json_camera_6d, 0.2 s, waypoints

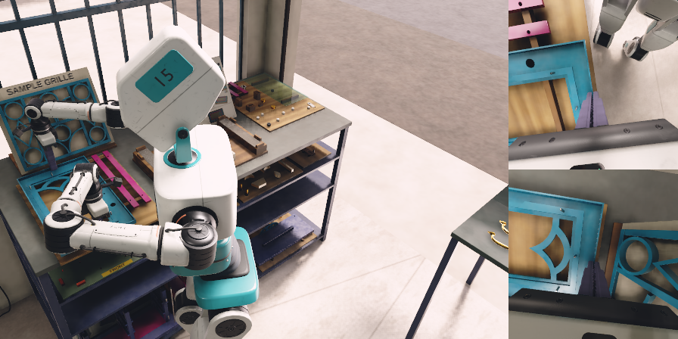R -793 -13 1719, -4 79 61, -63 -50 60, 3. L -507 215 1445, -5 79 61, 62 50 -60, 3. Base. Camera 1123, 4 -79 -61
{"right": {"position": [-0.793, -0.013, 1.719], "rotation": [-0.779, 0.358, -0.516, -0.626, -0.495, 0.602], "gripper": 0.003}, "left": {"position": [-0.507, 0.215, 1.445], "rotation": [0.780, -0.356, 0.515, 0.624, 0.504, -0.597], "gripper": 0.003}, "base": [0.000, 0.000, 0.000]}

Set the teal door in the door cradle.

{"right": {"position": [-0.792, -0.030, 1.706], "rotation": [-0.782, 0.361, -0.508, -0.622, -0.500, 0.602], "gripper": 0.000}, "left": {"position": [-0.506, 0.199, 1.430], "rotation": [0.776, -0.364, 0.515, 0.630, 0.495, -0.598], "gripper": 0.000}, "base": [0.000, 0.000, 0.000]}
